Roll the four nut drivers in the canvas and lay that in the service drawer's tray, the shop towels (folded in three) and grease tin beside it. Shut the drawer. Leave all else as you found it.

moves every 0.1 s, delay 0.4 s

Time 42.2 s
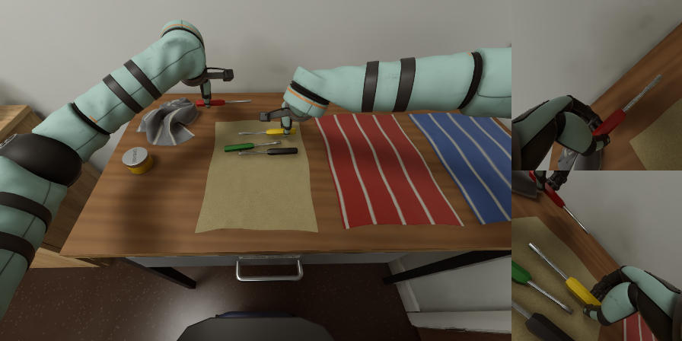C554 R520593347500600500500500600012t514529604i518553605m504554605e584528290 L467585368500600500516500401011t513471603i517448605m504447605e419559292 E500539

hold
R501500499
R501502499
R501505498500501500500
R502506498
R502505497
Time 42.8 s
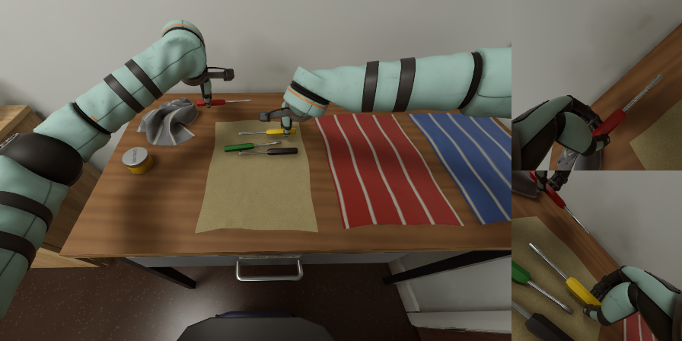C554 R521593347500600500500500600012t514529604i518553605m504554605e585528290 L467585368500600500516500401011t513471603i517448605m504447605e420558292 E500539

R501504497500501500500
R501503496
R501501496
R500499495
R500499494
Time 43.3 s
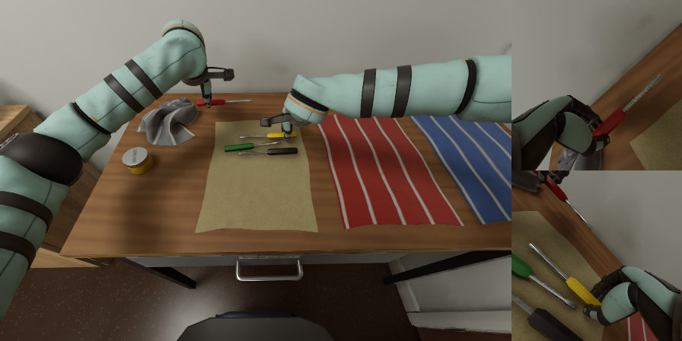C554 R521597347500600500502500600012t514529604i518553605m504554605e585530290 L467585368500600500516500401011t513471603i517448605m504447605e420558292 E500539

R500499494501501500500
R500499494
R500499495
R500499497
hold
